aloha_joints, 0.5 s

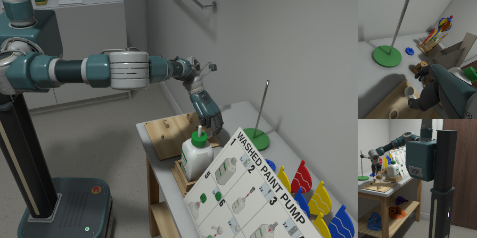R joints 101 13 -121 81 70 -80 126, 641 -53 75, 6 2 -100, 61 -79 2, 56, tips 15 11 125, 24 82 126, 6 83 126, -10 40 66, -21 39 59. Torso joints 616. Base. Camera 499 -914 816, 3 77 -64, 100 -1 4
[1.765, 0.230, -2.117, 1.408, 1.225, -1.403, 2.195, 0.58, 0.015, 0.011, 0.125, 0.024, 0.082, 0.126, 0.006, 0.083, 0.126, -0.010, 0.040, 0.066, -0.021, 0.039, 0.059, 0.616, 0.000, 0.000, 0.000]

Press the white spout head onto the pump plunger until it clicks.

[1.730, 0.234, -2.095, 1.401, 1.190, -1.413, 2.204, 0.50, 0.015, 0.016, 0.125, 0.023, 0.079, 0.126, 0.006, 0.079, 0.125, -0.010, 0.040, 0.066, -0.021, 0.039, 0.059, 0.616, 0.000, 0.000, 0.000]
